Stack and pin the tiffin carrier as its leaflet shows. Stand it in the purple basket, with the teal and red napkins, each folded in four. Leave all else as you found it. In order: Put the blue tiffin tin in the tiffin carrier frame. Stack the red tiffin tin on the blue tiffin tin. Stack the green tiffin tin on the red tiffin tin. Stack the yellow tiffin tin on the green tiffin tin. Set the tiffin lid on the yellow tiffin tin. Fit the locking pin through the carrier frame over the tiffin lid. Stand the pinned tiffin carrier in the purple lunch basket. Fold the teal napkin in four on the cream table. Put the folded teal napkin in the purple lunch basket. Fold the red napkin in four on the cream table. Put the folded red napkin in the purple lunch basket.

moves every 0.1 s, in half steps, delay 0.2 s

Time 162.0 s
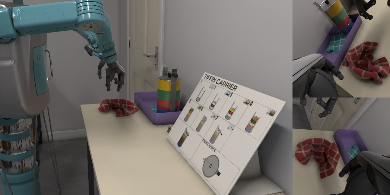C516 R461578552486598484565521573029t515517624i515577625m506544574e450498474 L444578610480598504403479515028t515483624i515423625m506457574e383504664

R508536523522486486500 L503536449501486488500
R509538527526484484500i500501500 L504548435500484487500
R509540529527484483500 L505552427500482487500
R510540528527484483500t500499500i500501500 L504552426499482485500
R510540528527484483500 L503552428499482485500
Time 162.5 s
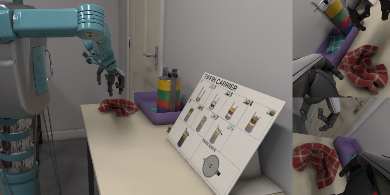C516 R463586559498600501558500582030t515516624i515578625m506544574e451510471 L445587598487599502401487504028t515483624i515423625m506457574e399509658

R510540528527484483500 L503548433499482485500e575554440
R509542527527486483500 L503542449499488489500
R509542527526486484500 L501536468501492493500
R508542520520488487500 L500532487500496496500
R505540513513492491500 L500530496
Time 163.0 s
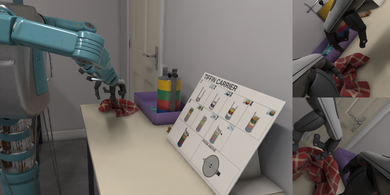C516 R466597567511596526543472586031t515515624i515579625m506544574e448532466 L446599581498600500400498490028t515483624i515423625m506457574e415522645

R503538505 L500530500
R501536502504500498500 L500528500
R500532500 L498528501
R498528496 L500528500e503512492
R494516489 L500528500e504510491
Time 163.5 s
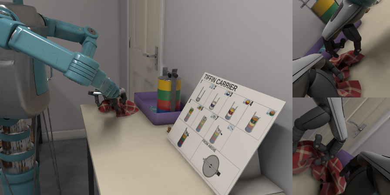C516 R467607570515593534537463585031t515515624i515579625m506544574e442544467 L446607580500600500401500489028t515483624i515423625m506457574e415528643

R492506480 L500524500t501498500i500502500
R491506475496500502500t500498500 L500516500t500495500i500504500
R491506478491500505500t500496500 Lt501488499i501512499m500500497
R493508488481500508500t500495501e527446522 L498504501t501481496i502518496
R497512495473500512500t500494501e539422552 Lt501481496i502519496m500500497
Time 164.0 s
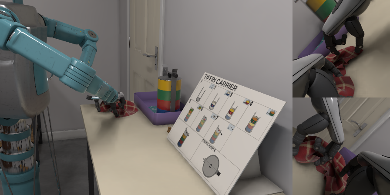C516 R466610567515593534537463585028t515518624i515579625m506544574e441546464 L446612580500600500401500489026t515481624i515425625m506457574e416530642

R501514497467500515500t501493501e535414572 Lt501485496i501514496m500500497
R501516497464500514500t501492501e523422578 Lt501491498i501508498m500500497
R502518495468500512500t501491500e510438571 Li500505499m500500497
R500516496476500510500t500496500i500498500e503456557 Lt500495499i500506499m500500497
R500514496485502506500t500503500i501496500e500480534 Lt501493498i501507498m500500497
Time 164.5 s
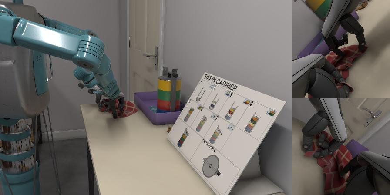C516 R465611565504600509539491591029t515517624i515579625m506544574e449524480 L446613580500600500401500489000t516460620i517445622m506456569e416530642

Rt500511499i501491499m500500497 Lt500495499i501505499m500500497
R500510496498500501500t501516498i501486498 Lt500498500i500502500m500500497
Rt501518497i501484497m500500497 Lm500499498
R501508497i501488498m500500497 Lt500496500i500504499
Rt500505500i500495500m500500497 Lt500498500i500502500m500499499
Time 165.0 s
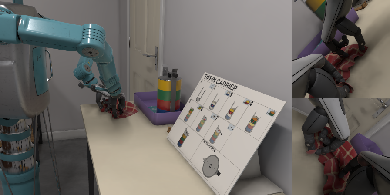C516 R464612564500600500540500592019t515524623i516571624m506544572e449520484 L446613580500600500401500489000t516460621i517445623m507456565e416530642

Ri500500501 Lt500497500i500503500
Rt499496501i499503501m500499500 Lt501491497i502510496
Rt499491502i499508502m500499503 Lt501489496i502511495
Rt499487502i499511502m500500505 Lt501490497i502509496
Rt499487502i499511502m500501505 Lt500492497i501508497
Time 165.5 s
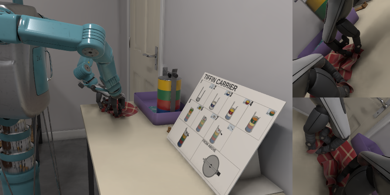C516 R464613564500600500540500592003t516534622i516561623m506543569e449520485 L446613580500600500401500489000t516460622i517445624m507455563e416530642

Rt500489502i499510502m500500502 Lt500492498
Rt500491501i499508501m500500501 Lt500493498i501508498
Ri499507501 Lt500494498i501507498
Rt500500501i500502500 Lt501492497i502509497
Rt501510499i501493499 Lt501487495i502514494
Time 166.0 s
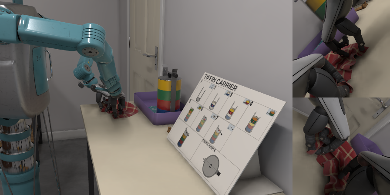C516 R464612564500600500540500592023t515520624i515572625m506543574e450520484 L446613580500600500401500489000t516460623i516445624m507455563e416530642

Rt501518497i502485497m500500497 Lt501486495
Rt501523494i502479494 Li503515494
Rm500500497
Rt501510497i501491497m500500497
Rt500504500i500497500m500500497 Lt501485494
